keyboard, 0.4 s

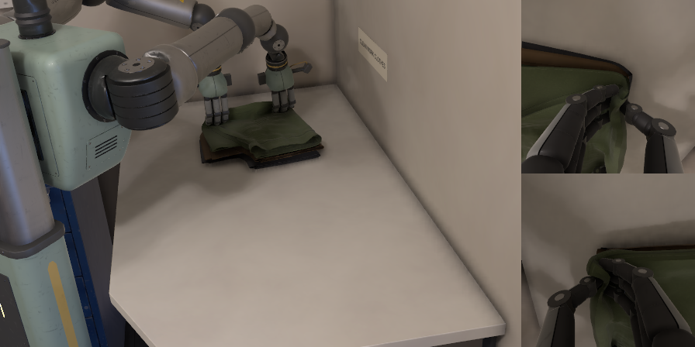R 3 752 1799, 3 96 28, 27 26 -93, 3, tips 0 -15 143, 23 -4 143, 0 6 147, -23 -3 145. L -184 756 1743, -1 100 6, -26 -6 96, 6, tips 0 23 143, 23 5 144, 0 -1 147, -23 4 144. Base. Camera 815, -4 47 88, 100 8 0

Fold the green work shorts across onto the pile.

R> a1 r2 w1 z49 thumb 0 -43 11 index 0 43 6 middle 0 43 6 ring 0 44 7 L> r1 w1 z43 thumb 0 34 9 index 0 -44 6 middle 0 -44 6 ring 0 -43 6
